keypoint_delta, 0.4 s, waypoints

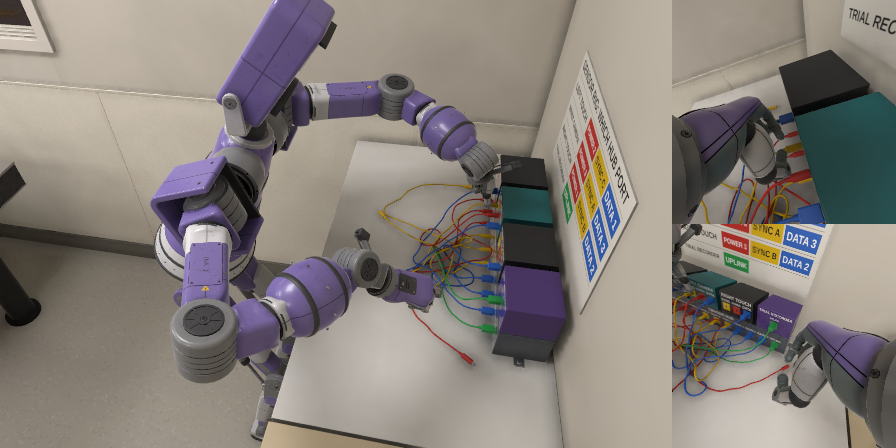R 139 848 658, 9 94 33, 99 -5 -14, 12, tips 17 28 107, 17 66 108, 7 43 74, -10 40 66. L 387 910 1030, 27 96 -13, -8 -11 -99, 7, tips 13 -31 106, 18 -63 108, 7 -44 64, -11 -42 57. Base. Camera 1041, -2 69 72, 100 3 0

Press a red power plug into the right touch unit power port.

R500500500495500501504499499t500500500i500500500m500500500r500500500 L453463498508502530508496521t505500500i500500500m499501509r501502508 B500500500
